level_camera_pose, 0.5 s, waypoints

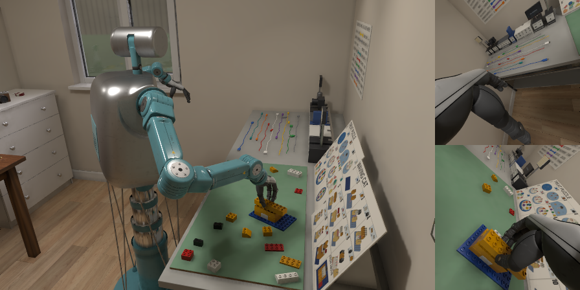R 167 697 1088, 8 100 -4, 67 -2 74, 26, tips 16 26 124, 24 66 125, 6 66 125. L -239 505 1859, 0 100 0, -90 0 -43, 96, tips 15 12 123, 21 -106 124, 4 -106 125. Base. Camera 781, -1 39 92, 100 3 0
R542674522508600496567498574026t500500500i500500500m500500500 L440626715500600500410500457096t500500500i500500500m500500500 B500500500

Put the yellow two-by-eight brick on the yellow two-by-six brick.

R542676522509599496567497574011t502526491i499487496m499486494
